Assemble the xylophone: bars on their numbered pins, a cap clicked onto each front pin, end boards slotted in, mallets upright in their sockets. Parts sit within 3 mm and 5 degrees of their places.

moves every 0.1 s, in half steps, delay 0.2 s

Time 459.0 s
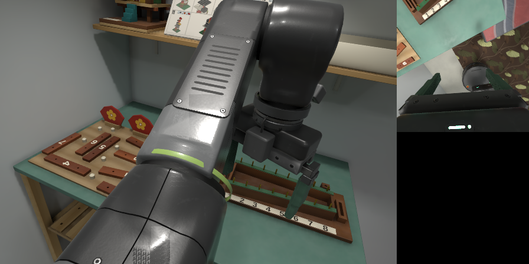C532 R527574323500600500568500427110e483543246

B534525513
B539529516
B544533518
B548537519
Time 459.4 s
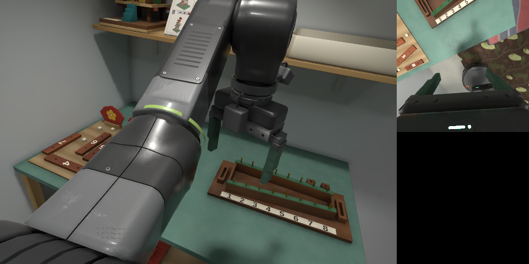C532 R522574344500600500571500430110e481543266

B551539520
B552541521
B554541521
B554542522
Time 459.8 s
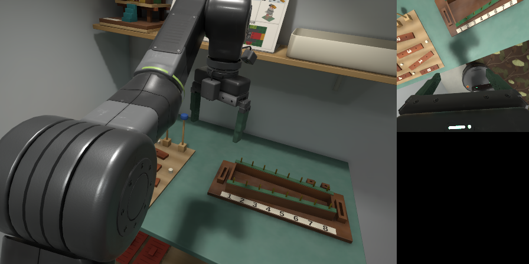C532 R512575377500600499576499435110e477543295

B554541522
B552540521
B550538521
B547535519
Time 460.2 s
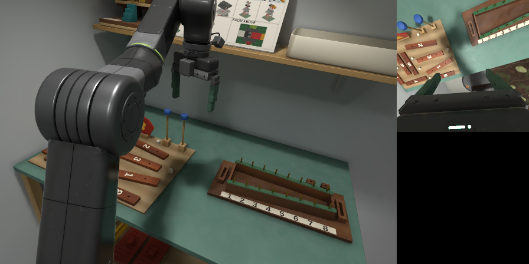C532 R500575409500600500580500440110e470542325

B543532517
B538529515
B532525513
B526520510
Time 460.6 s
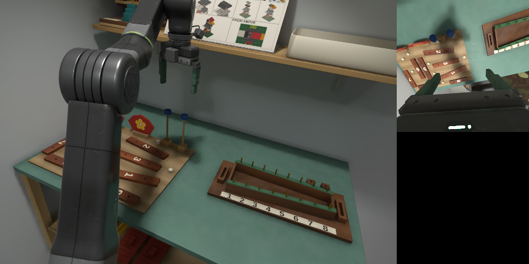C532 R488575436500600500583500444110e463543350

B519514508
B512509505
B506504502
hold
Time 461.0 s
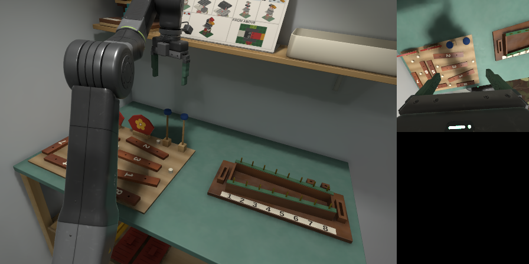C532 R482575448500600500584500446110e459542362

hold
hold
hold
E494503
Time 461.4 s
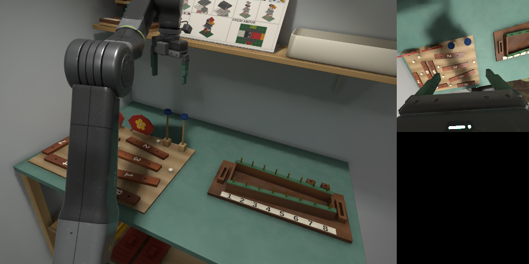C532 R482575448500600500584500446110e459543362

E473513
E443528
E417541
R502500496 E407546
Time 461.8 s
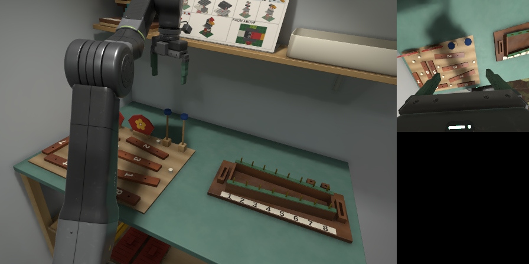C532 R482575448500600500584500446110e459543362

E420540
E449525
hold
hold
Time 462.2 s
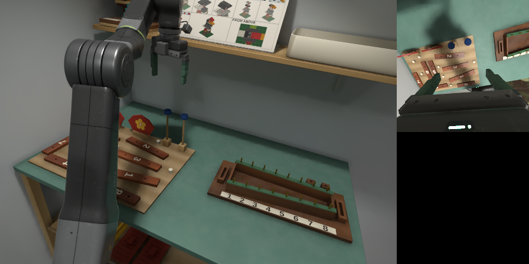C532 R482575448500600500584500446110e459542362

hold
hold
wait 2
R497502493500502500460
R491508485500506500460
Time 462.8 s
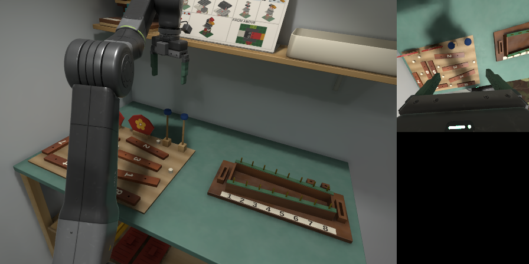C532 R482575448500600500584500446110e459542362

R482526475500514500460
R477544469500522500460
R473558466500528500460
R472562464500534500476
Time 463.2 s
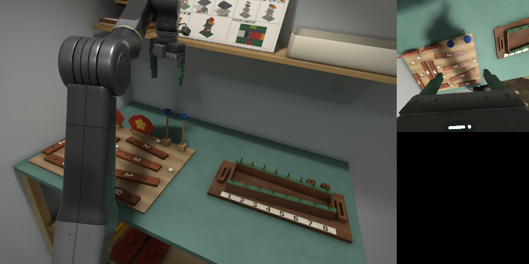C532 R479579445500600500580499440076e457539355

R472564463503536501500
R472564463503534501500
R473564462500534500500
R472564464498534501500
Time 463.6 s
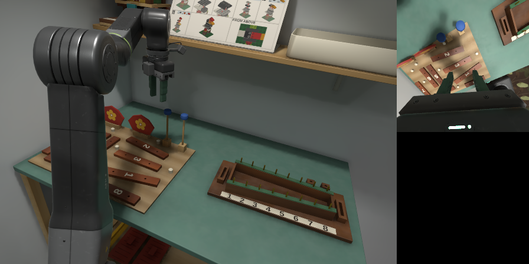C532 R473592437500600500562500421046e455534344

R472564464500534500500
R472564464500536500500
R472562463500536500500
R472564464501534502500
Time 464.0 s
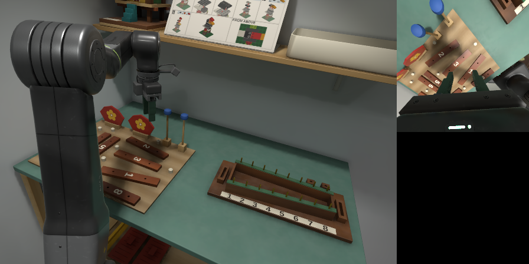C532 R466607430501600500539500408046e453532338

R472564464501534502500
R473566466500536500500
R474566468500534500500
R477568469500534500500
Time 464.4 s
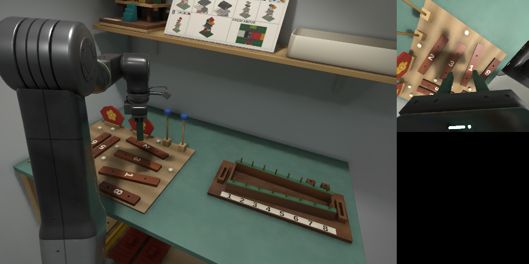C532 R460621422500600500513500401046e451531334

R478570471500534500500
R481570474501532502500
R485566478501526502500
R491560485500516500500
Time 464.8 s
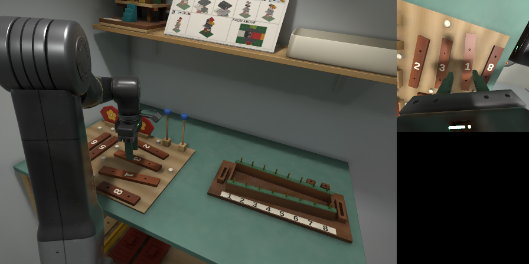C532 R454636416501600500486500401046e450531335

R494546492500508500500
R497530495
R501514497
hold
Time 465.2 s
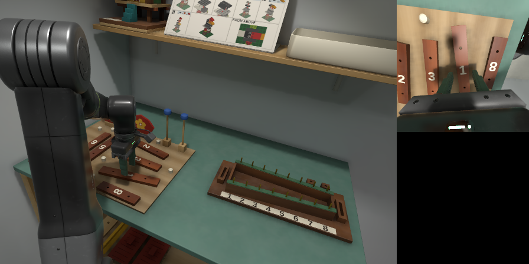C532 R452648413500600500475500403046e449533339

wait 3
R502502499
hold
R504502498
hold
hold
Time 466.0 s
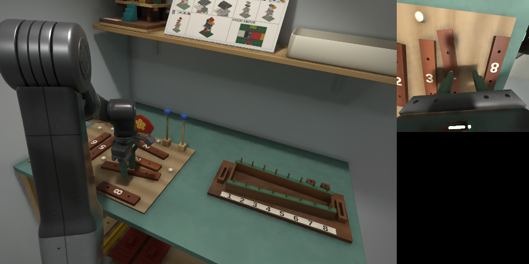C532 R452649413500600500476500403046e449533339

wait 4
R500492504
R500486513
R501492526
R502500537
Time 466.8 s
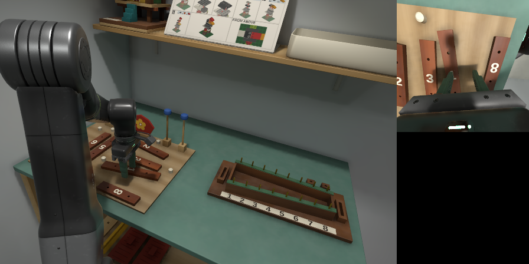C532 R452647414500600500476500403046e449533339

R501510530
R500516515
hold
R502504499
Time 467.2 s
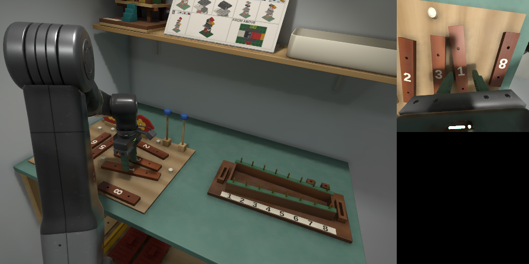C532 R452648420500600500476500403046e448535345

hold
R502502499500498500500
hold
hold
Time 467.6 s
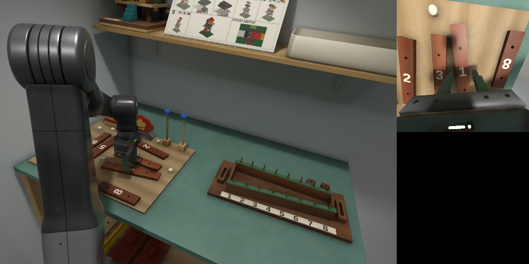C532 R452649421500600500476500403046e448535346

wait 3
R502514499
R504526498
R502526499
R502518499
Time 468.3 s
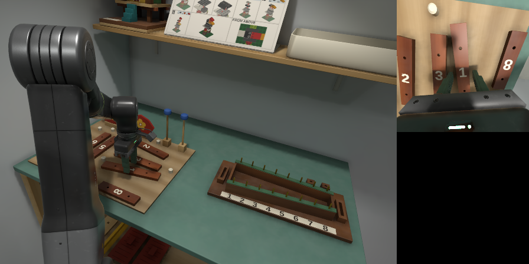C532 R452652421500600500476500403046e448535347

R502514499
R502510499
hold
hold
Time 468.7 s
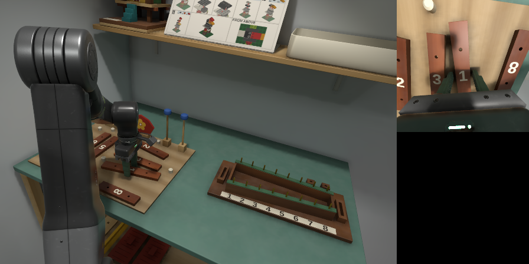C532 R452655421500600500476500403046e448536349

hold
R501500497501502502460
R501500497501502502460
R502500499500500500460
R502502499
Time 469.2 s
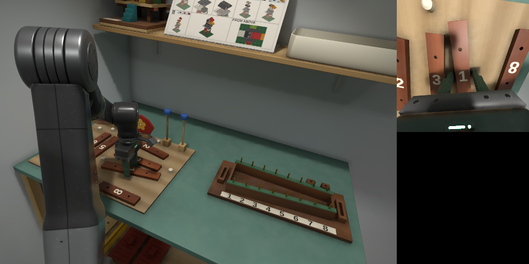C532 R452655421499600500476500403046e448536349

R502502499500500500460
R501502497500500500490
R501502497500500500490
R502502499500500500490
R502502499
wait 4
R502488499
R505472497500498500500
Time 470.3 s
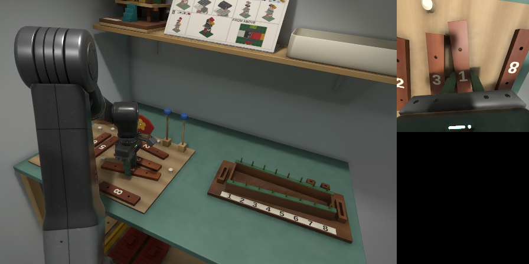C532 R452655421500600500476500403033e448536349

R524458495500492500500
R545454497500486500500
R564462495500476500500
R578474492500468500500
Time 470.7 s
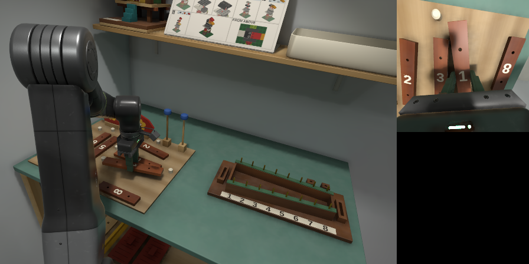C532 R457646420500600500481500402033e450534344

R584482492500464500500
R583488492500462500500
R583490492500462500500
R583490494502464499500
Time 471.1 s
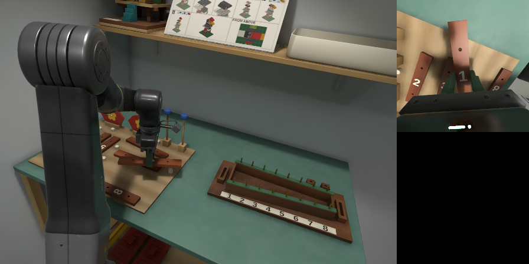C532 R475642419499600500508500400033e456534343

R583490492501464497500
R582490491499464498500
R583490492500464500500
R583492492500462500500
